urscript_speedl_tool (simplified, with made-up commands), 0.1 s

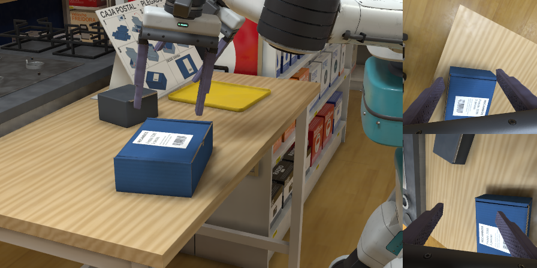R -53 320 1277, -56 82 12, 75 56 -34, 100. L -60 327 992, -17 98 4, -98 -16 -13, 100. Base. Camera 533, 0 36 93, 100 1 0

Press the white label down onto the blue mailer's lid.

halt
